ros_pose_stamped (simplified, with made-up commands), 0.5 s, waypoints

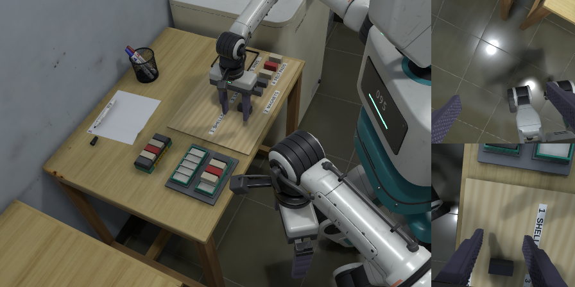R 415 -315 81, 1 0 -100, 82 -58 1, 59. L 385 214 299, 0 0 -100, 0 -100 0, 128. Base. Camera 493 542 1036, 0 -62 -79, -99 13 -10
right_pose: {position: {x: 0.4154, y: -0.3146, z: 0.0806}, orientation: {x: 0.888, y: 0.460, z: 0.006, w: 0.001}}
right_gripper: {position: 0.0594}
left_pose: {position: {x: 0.3853, y: 0.2140, z: 0.2994}, orientation: {x: 1.000, y: 0.000, z: 0.000, w: 0.001}}
left_gripper: {position: 0.1280}
base: {forward: 0.0000, left: 0.0000, turn_left: 0.000}

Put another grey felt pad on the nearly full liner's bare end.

right_pose: {position: {x: 0.3793, y: -0.3785, z: 0.0582}, orientation: {x: 0.888, y: 0.460, z: 0.003, w: 0.001}}
left_pose: {position: {x: 0.3853, y: 0.2140, z: 0.2994}, orientation: {x: 1.000, y: 0.000, z: 0.000, w: 0.000}}
base: {forward: -0.0001, left: 0.0000, turn_left: 0.000}
